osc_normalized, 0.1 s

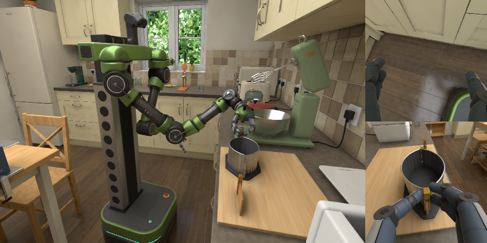R 671 -192 997, 3 -89 -46, -100 -6 5, 7, tips 0 -11 145, 12 13 146, -12 12 147. L 217 377 598, 47 36 -81, 32 -92 -23, 126, tips 0 75 145, 12 -74 147, -12 -74 147. Base. Camera 676 -995 1307, -31 89 -33, 94 33 1

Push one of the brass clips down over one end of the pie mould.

[0.000, 0.001, 0.004, 0.000, 0.000, 0.000, 1.00, 0.000, -0.065, 0.025, 0.000, 0.038, 0.015, 0.000, 0.051, 0.021, 0.000, 0.000, 0.000, 0.000, 0.000, 0.000, -1.00, 0.000, 0.000, 0.000, 0.000, 0.000, 0.000, 0.000, 0.000, 0.000, 0.000, 0.000, 0.000]
